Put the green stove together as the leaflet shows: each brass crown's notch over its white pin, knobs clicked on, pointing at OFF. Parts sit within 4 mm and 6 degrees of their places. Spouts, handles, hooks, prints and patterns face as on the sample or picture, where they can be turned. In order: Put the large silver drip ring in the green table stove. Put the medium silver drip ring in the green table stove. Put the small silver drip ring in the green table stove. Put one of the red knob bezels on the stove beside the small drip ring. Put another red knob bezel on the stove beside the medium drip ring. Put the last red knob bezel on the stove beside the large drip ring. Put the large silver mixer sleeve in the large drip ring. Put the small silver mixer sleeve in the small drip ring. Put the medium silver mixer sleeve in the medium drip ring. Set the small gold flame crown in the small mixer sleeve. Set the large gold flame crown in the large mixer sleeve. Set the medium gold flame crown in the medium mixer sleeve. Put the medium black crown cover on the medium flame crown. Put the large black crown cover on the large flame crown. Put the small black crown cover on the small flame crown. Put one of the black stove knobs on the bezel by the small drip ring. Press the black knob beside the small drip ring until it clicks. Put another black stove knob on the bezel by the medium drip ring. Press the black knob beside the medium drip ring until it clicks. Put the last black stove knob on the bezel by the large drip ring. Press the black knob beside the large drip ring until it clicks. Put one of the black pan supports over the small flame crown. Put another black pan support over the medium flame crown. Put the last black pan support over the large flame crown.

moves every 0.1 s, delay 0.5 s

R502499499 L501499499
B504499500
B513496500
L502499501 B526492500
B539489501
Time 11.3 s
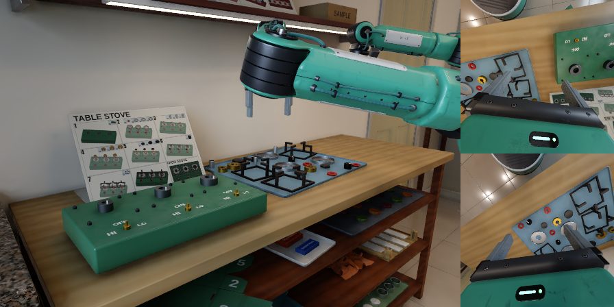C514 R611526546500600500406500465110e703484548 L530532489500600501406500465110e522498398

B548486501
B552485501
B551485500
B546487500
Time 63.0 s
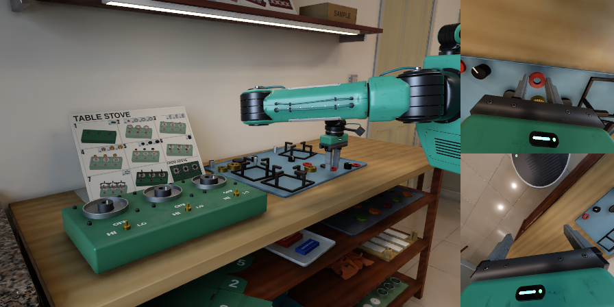C514 R696526557500600499400500492110e784488578 L596588545501600501423501437035e522526487

L458496459
L458496459
L459496459
L459496459
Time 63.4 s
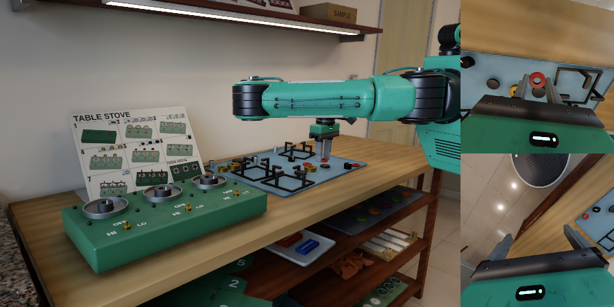C514 R696525557500600499400500492110e784488578 L582577532501600501423501437035e516519464

L459496459
L458496460499499500500e524498444
L458496460e526502449
L458497460
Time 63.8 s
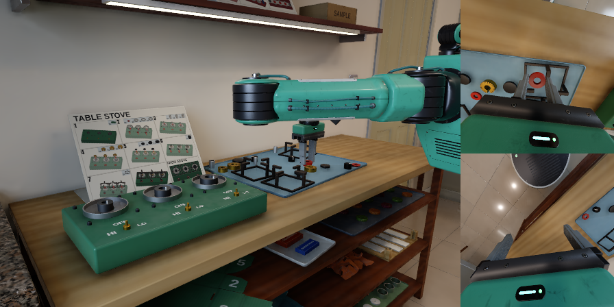C514 R696525557500600499400500492110e784488578 L564575515501600501423502437035e517518433

L459496459
L459496459
L459496460e525498470
L459496460e522502476
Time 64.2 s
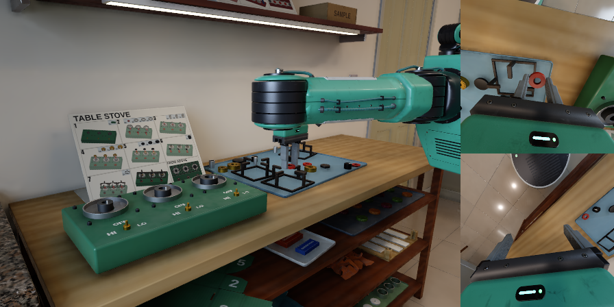C514 R696525557500600499400500492110e784488578 L546574498501600501423501436035e527515406

L459496460e520502480
L458496460e516499485
L458496459e515499486
L458496459e512499489
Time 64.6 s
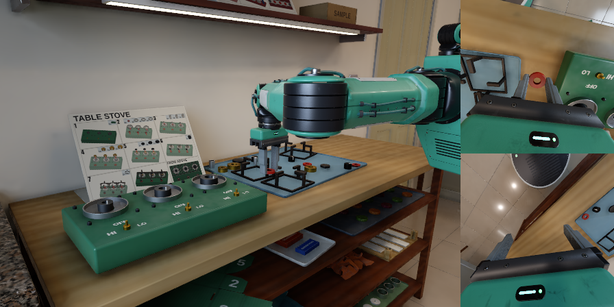C514 R696525557500600499400500492110e784488578 L528573481501600501423501436035e539515388

L459496459e509500492
L458496459e505498496
L458496459e501500499
L458495460e499500501
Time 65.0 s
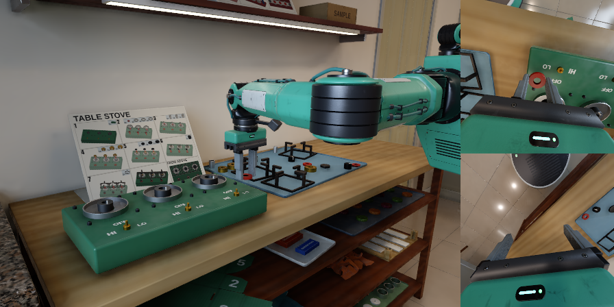C514 R696525557500600499400500492110e784488578 L511572465501600501423501436035e548515379

L459495460e495500504
L459496460
L459497460
L458498460
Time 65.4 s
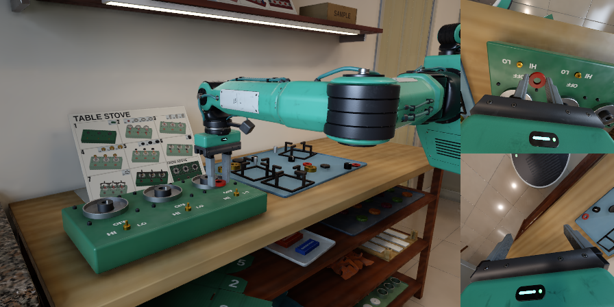C514 R696525557500600499400500492110e784488578 L493570448501600501423501436035e552515376

L458499461
L460502462e482504517
L464506465
L474510475
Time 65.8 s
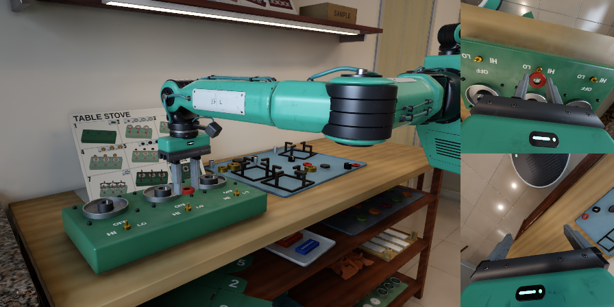C514 R696525557500600499400500492110e784488578 L475569431501600501423501436035e551515377

L485510486
L494506495
hold
L501499500
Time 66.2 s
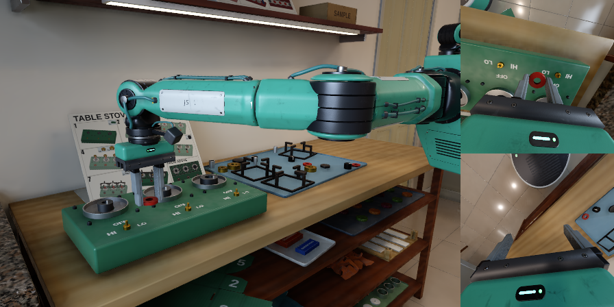C514 R696525557500600499400500492110e784488578 L457569415501600501423501436035e544515382

hold
hold
hold
L502499500
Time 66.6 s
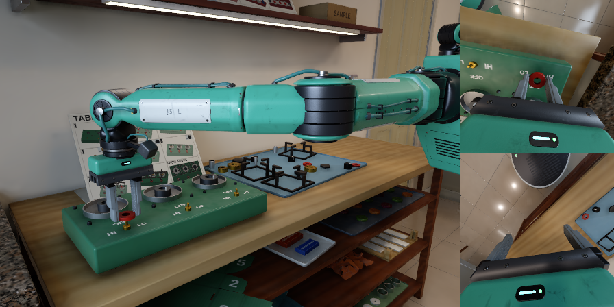C514 R696525557500600499400500492110e784488578 L449573407501600500423501436035e540516387

L502498501
hold
hold
hold
L501501499
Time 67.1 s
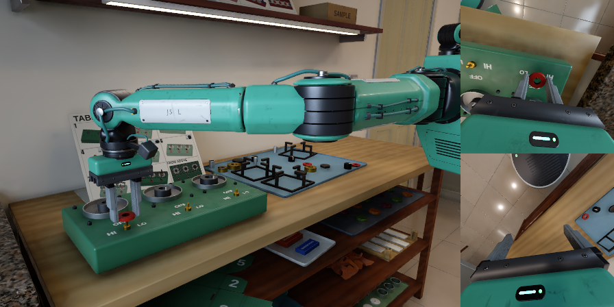C514 R696525557500600499400500492110e784488578 L449574408501600500423501436035e540516387

L501503499
L501506499
L501508499
L501509499
L501508500
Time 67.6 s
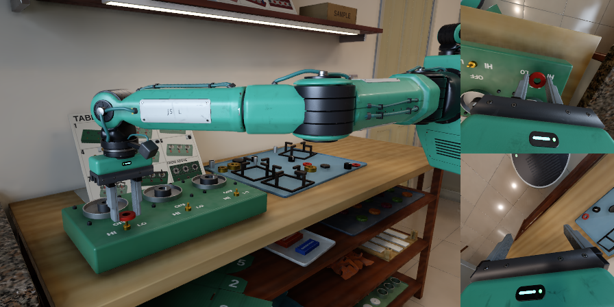C514 R696525557500600499400500492110e784488578 L449573408501600500423501436035e540516387

L502507500
L501504500500500501515
L501501499
hold
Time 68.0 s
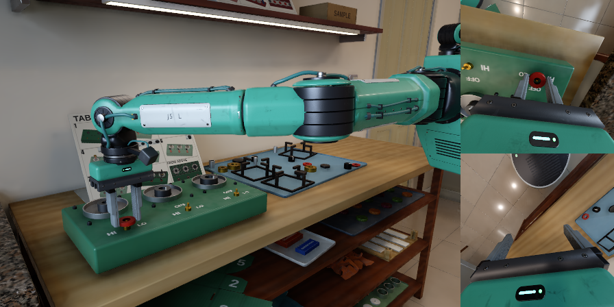C514 R696525557500600499400500492110e784488578 L449577408500600500423501436035e540516387

hold
hold
hold
hold
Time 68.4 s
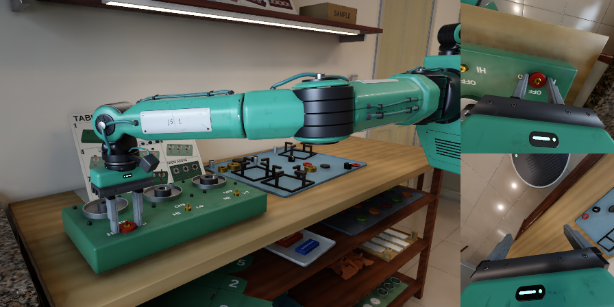C514 R696525557500600499400500492110e784488578 L449580408500600500423500436049e540517387

hold
L502498499
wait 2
L501499499
hold
L501498500
L501491500
L502481500
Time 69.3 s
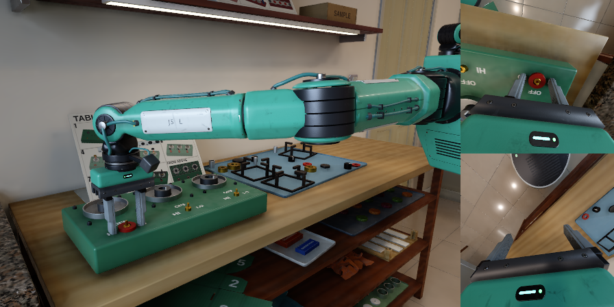C514 R696525557500600499400500492110e784488578 L449580408500600500423500436050e540517387

L505469504
L509462510
L518467523
L528476534
L534487542e509501490
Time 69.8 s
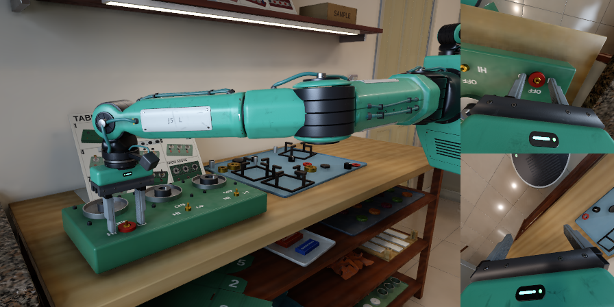C514 R696525557500600499400500492110e784488578 L449578407500600500423500436050e540517387

L536494544e509504491
L536500546
L536503546
L537506546
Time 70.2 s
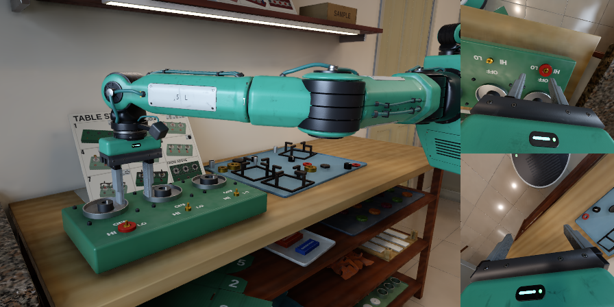C514 R696525557500600499400500492110e784488578 L454565414500600500423500436050e542514385

L536506545
L536506545e496503504
L536506545e493505506
L536506545
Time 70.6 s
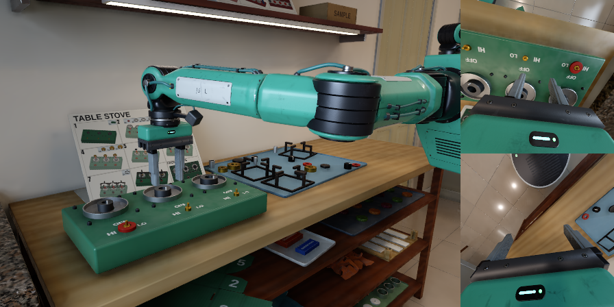C514 R696525557500600499400500492110e784488578 L469563433499600500423499436050e546514381

L536505546
L536506544
L535505544501501500500e485504516
L535505544
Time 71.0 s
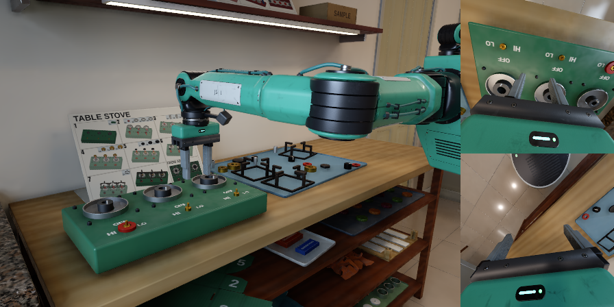C514 R696526557500600499400500492110e784488578 L483566451499600500423499436050e546514381

L536505545
L536505545
L536505545
L535505544
